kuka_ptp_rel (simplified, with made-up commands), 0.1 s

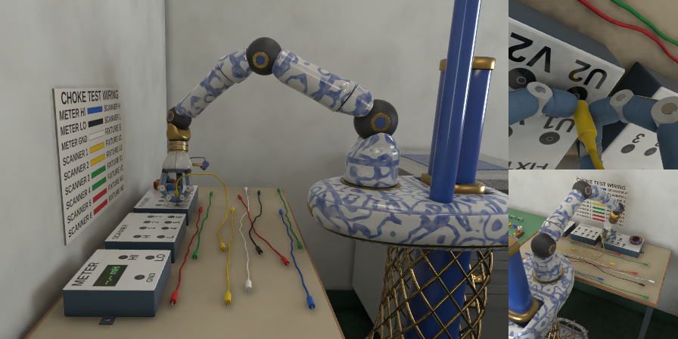R joints 5 57 -19 76 37 61 -129, 601 -87 869, 0 29 -96, -1 96 29, 6, tips 0 -22 133, 5 1 133, -5 1 133. Torso joints 571. Base. Camera 413 1010 1210, -3 -98 -21, -100 3 3

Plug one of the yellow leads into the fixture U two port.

PTP_REL {A1 0.04, A2 0.17, A3 0.10, A4 0.06, A5 0.05, A6 -0.23, A7 -0.09}
GRIP(6.7)
